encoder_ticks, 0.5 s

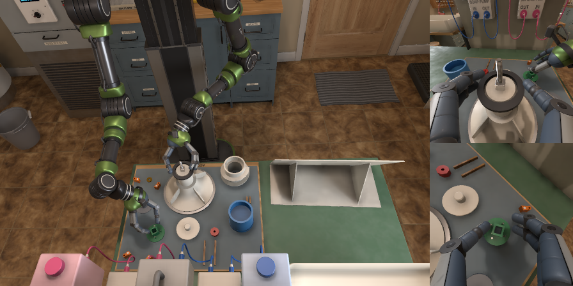R joints -1 17 76 44 -94 28, 640 -92 893, 54 35 -76, 72 -66 22, 36, tips 0 -27 146, 12 26 146, -12 26 146. L joints -39 -25 120 -2 -26 101, 460 33 989, 92 8 -38, 4 -99 -11, 71, tips 0 46 146, 12 -36 147, -12 -47 147. Torso joints 708. Base. Camera 1101 234 1983, -60 -6 -80, 2 100 -9
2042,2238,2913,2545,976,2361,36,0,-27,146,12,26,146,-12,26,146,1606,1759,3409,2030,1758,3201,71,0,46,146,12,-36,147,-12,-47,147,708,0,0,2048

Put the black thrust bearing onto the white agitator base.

2042,2238,2913,2545,976,2361,36,0,-27,145,12,25,146,-12,25,146,1606,1772,3292,2022,1862,3211,56,0,41,146,12,-37,147,-12,-38,147,708,0,0,2048
